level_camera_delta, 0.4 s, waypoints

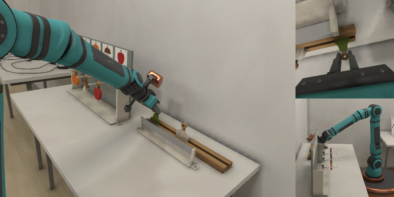R 69 428 914, 53 72 45, -65 0 76, 22. Camera 1271, 3 38 93, 100 -7 0

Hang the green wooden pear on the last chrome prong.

R497456498500500500478
